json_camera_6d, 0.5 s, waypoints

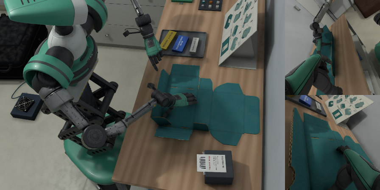R 177 66 1562, 12 59 80, 82 -51 26, 96, tips 15 -37 106, 21 129 107, 4 132 107, -12 130 105, -30 124 85. L 63 -169 1637, 28 58 76, -18 -75 63, 57, tips 15 2 124, 15 -96 126, 6 -44 75, -10 -40 66, -21 -39 59. Base. Camera 1290, -11 -60 -79
{"right": {"position": [0.177, 0.066, 1.562], "rotation": [-0.560, -0.620, 0.550, 0.820, -0.513, 0.256], "gripper": 0.096, "thumb": [0.015, -0.037, 0.106], "index": [0.021, 0.129, 0.107], "middle": [0.004, 0.132, 0.107], "ring": [-0.012, 0.130, 0.105], "little": [-0.030, 0.124, 0.085]}, "left": {"position": [0.063, -0.169, 1.637], "rotation": [-0.943, 0.315, 0.109, -0.177, -0.752, 0.635], "gripper": 0.057, "thumb": [0.015, 0.002, 0.124], "index": [0.015, -0.096, 0.126], "middle": [0.006, -0.044, 0.075], "ring": [-0.010, -0.040, 0.066], "little": [-0.021, -0.039, 0.059]}, "base": [0.000, 0.000, 0.000]}

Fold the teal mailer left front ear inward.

{"right": {"position": [0.176, 0.073, 1.569], "rotation": [-0.559, -0.624, 0.545, 0.822, -0.501, 0.269], "gripper": 0.096, "thumb": [0.015, -0.035, 0.108], "index": [0.022, 0.129, 0.107], "middle": [0.004, 0.126, 0.111], "ring": [-0.013, 0.130, 0.105], "little": [-0.030, 0.125, 0.083]}, "left": {"position": [0.079, -0.143, 1.683], "rotation": [-0.938, 0.315, 0.144, -0.152, -0.749, 0.645], "gripper": 0.056, "thumb": [0.015, 0.002, 0.124], "index": [0.015, -0.096, 0.126], "middle": [0.006, -0.044, 0.075], "ring": [-0.010, -0.040, 0.066], "little": [-0.021, -0.039, 0.060]}, "base": [0.000, 0.000, 0.000]}
